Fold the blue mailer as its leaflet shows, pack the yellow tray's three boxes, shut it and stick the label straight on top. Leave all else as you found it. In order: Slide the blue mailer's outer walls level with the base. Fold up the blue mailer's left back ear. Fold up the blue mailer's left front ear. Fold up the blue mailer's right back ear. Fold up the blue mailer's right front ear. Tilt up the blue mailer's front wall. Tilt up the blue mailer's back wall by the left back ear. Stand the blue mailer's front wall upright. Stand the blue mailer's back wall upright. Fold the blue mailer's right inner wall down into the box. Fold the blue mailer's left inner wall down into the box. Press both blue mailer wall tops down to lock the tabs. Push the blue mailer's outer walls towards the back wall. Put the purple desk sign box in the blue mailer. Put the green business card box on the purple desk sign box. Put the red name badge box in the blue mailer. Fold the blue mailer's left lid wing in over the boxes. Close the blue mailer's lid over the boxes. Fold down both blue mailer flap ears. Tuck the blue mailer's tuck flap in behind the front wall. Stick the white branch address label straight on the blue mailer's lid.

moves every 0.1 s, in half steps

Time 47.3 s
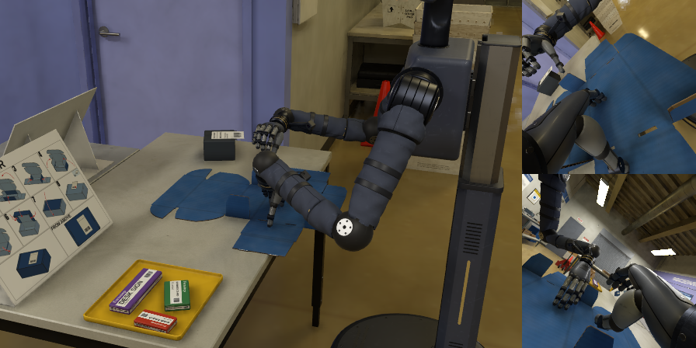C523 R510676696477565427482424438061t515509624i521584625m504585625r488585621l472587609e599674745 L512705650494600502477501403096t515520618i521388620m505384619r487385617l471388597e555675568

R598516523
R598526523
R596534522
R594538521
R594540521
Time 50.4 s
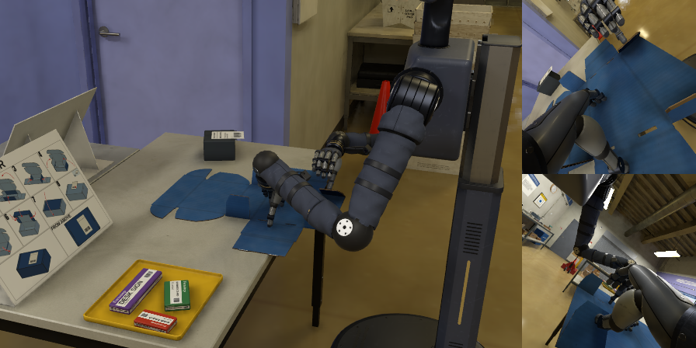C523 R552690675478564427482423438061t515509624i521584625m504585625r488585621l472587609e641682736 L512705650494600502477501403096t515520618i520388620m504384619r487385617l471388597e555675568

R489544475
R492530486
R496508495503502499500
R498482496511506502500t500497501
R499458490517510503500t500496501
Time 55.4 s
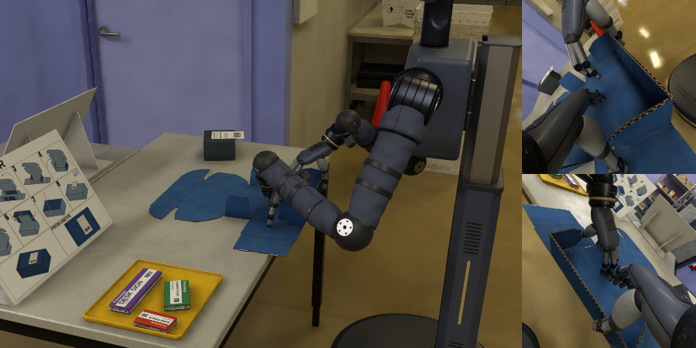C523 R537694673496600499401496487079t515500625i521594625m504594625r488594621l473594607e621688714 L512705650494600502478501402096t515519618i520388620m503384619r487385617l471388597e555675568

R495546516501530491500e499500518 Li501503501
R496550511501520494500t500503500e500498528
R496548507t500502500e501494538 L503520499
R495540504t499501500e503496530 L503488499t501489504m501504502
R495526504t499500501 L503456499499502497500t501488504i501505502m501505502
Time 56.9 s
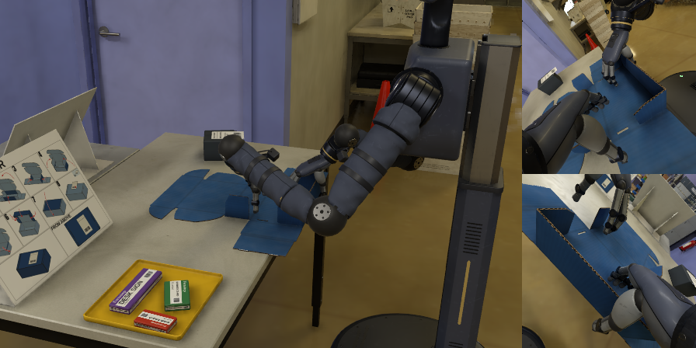C523 R536704675497600500400497501079t515499625i521594625m504592625r488594621l473594607e621687721 L503691642515599499470504405095t515508624i521398625m504399625r487400622l472403606e538666574

Rm500507501 L420478513494514466500i500513500m500512500r500511500l500504502e407428559
L426486519496512472500t500494500i500512500m500512500r500511500l500512503e418424560
Rt500500499m500508501 L434490521496510475500t500489500i500512500m500512500r500512500l500520503e432426567
L441492521496506479500t500489500i500513500m500512500r500512500l500510501e443430576
Rm499509501 L462496513498504487500t500490500i500512500m500512500r500512500l500510500
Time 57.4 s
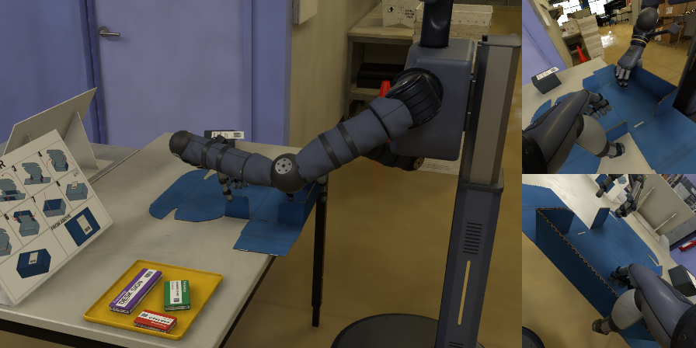C523 R537704675497600500400497501079t515499624i521594625m504592625r488594621l473594607e621688721 L484684646543590492460510409060t515494625i521418625m504420625r487421622l472420609e517646592

L484500504t500490500i500512500m500512500r500512500l500511500
Lt500490500i500511500m500510500r500505500
Lt500490500i500505500m500505500r500505500l500505500
Rt500501501m500508502 Lt500489500i500505500m500503500l500502500
Lt500498500i500502500
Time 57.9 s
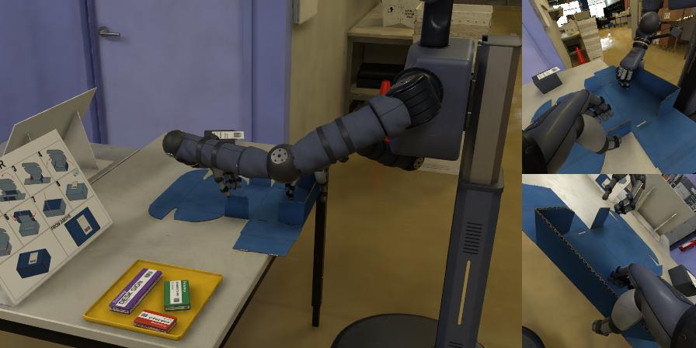C523 R537704675497600500400497501080t515499624i521594625m504594625r488594621l473594607e621687721 L482684647544589491460511409032t515480625i521432625m504432625r487432622l472430609e516644595

L497506501t500490498i500508499m500504499
Rm500507501 Lt500497500i500501500m499500500
Rt499501500 Lt500488497i500505498m500502499
Lt500500501i500497500m500499500
Rm500506501 L496504500498500499500t499500500
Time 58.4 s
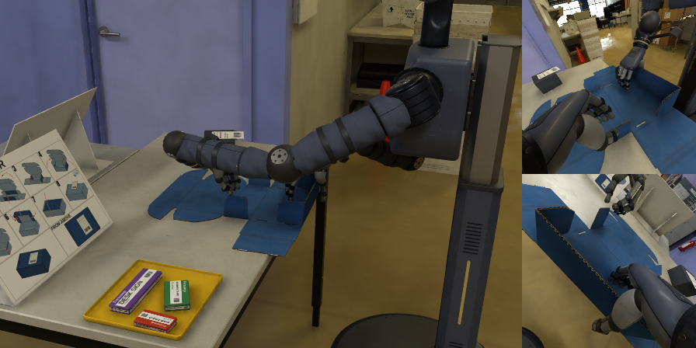C523 R537704675496600500400496501081t515500624i521594625m504596626r488594621l473594607e621687721 L482684647544589491460511409018t515469623i521437624m504435625r487433622l472431609e516644595

Lm500499501
L495512501
L493534500
Rm501505501 L490550501500498500500
L493556500
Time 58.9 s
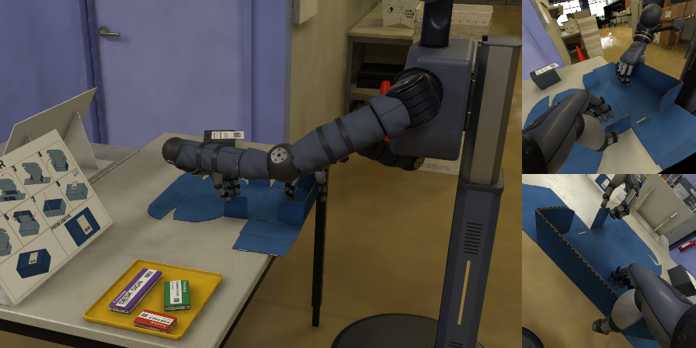C523 R537704675496600500400496501081t515500624i521594625m504596626r488594621l473594607e621688721 L481690647544589491461511409023t515472624i521434625m504434626r487433622l472431609e516645597

L496550500
L496536500
Rm500504501 L496520502
hold
hold
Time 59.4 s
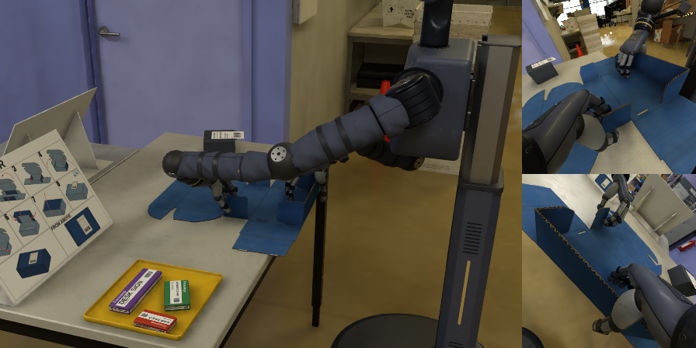C523 R537704675496600500400496502081t515499624i521594625m504596625r488594621l473594607e621688721 L481698647544589491461511409023t515472624i521434625m504434626r487433622l472431609e517645601

Rt501500500
hold
Rm501503501 Lt500496501i500503501m500506500r500506500l500505500
hold
Rt499501500 Lt500495500i500504500m500506500r500506500l500505500
Lt500494500i500507500m500506500r500506500l500506500
Lt500494500m500506500r500506500l500506500
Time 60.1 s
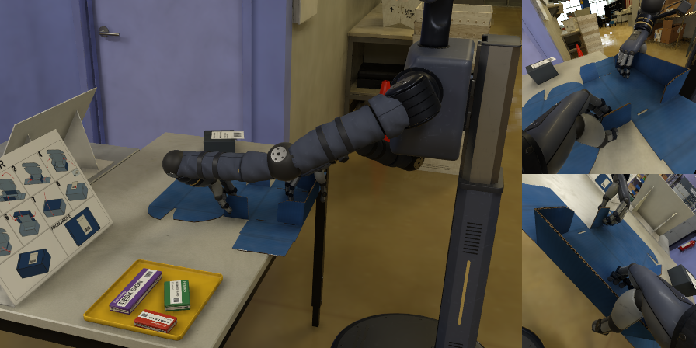C523 R536704675496600500400496501081t515499624i521594625m504595625r488594621l473594607e621688721 L481698647544589491461510409013t515467625i521438626m504441626r487440622l472437609e517645600

Rt499501501m500503501 Lt500495500i500506500m500506500r500506500l500506500
Rm500502501 Lt500494500i500507500m500506500r500506500l501506500
Lt500494500i500507500m500505500r500505500l501506500
Lt500494499
Ri500498500m500500501r500495500l499497502 Lt501490496i499506497m500503498r500505499l500506500
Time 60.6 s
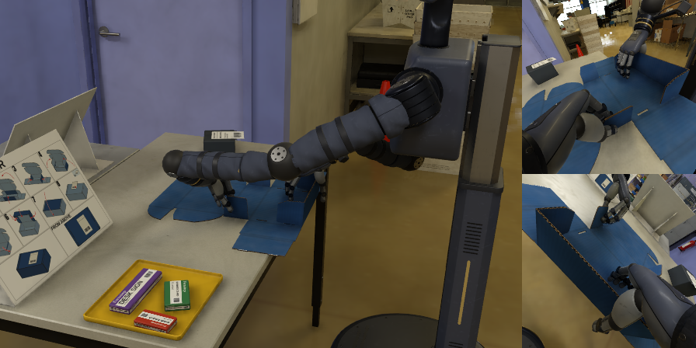C523 R536704675497600500400497501081t515499625i521594625m504595625r488594621l473594607e621687721 L481698647544589491461510409000t515462626i521446627m504448627r487448622l473446610e517645600

Rt501506501i500495501m500498501r500494500 Lt503479490i499511494m500506496
Rm500498500 Lt504470485i499515492m501508495
L498500499501500505500i499515493r501504498
Rt500503500 L504492498503500518500i498516493m501509496r501505498
L512486495507500527500
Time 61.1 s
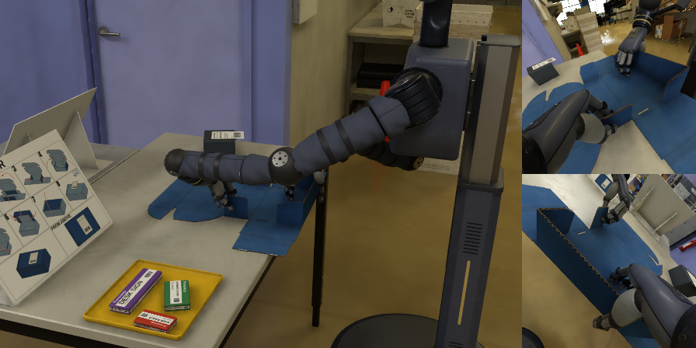C523 R536704675497600499400497501074t515504626i521591626m504594625r488589621l472590609e621687721 L481698647539592492460509409000t516460624i523447626m505448626r487450622l472451610e518648595

L517484494508500533500
L519484495509500536500
Ri500499500 L521484496509500536500
Rt500498500i500501500 L522484494511500537500
Rt500497500m500500501 L525488494511500537500
